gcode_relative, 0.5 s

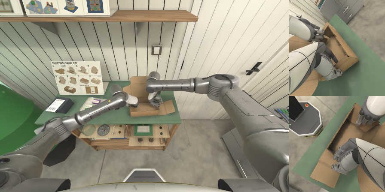R 604 -122 84, -1 -69 -72, -4 72 -69, 14, tips 16 35 134, 25 66 136, 7 66 135, -11 66 131. L 597 97 46, 24 17 -96, -10 98 14, 14, tips 15 -30 134, 16 -71 132, 7 -48 69, -11 -46 62. Base. Head 0 48. Camera 132 0 696, 67 0 -74, 0 -100 0

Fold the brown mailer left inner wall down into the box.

T1 G91 G1 X0.0 Y0.0 Z0.0 A0.0 B0.0 C0.0 S18.6
T2 G91 G1 X0.0 Y1.0 Z2.0 A-2.6 B-3.0 C0.3 S0.6
T2 M100 (thumb) 0.8 -2.0 -1.7
T2 M100 (index) 1.0 2.1 -1.1
T2 M100 (ring) 0.0 0.1 -1.0
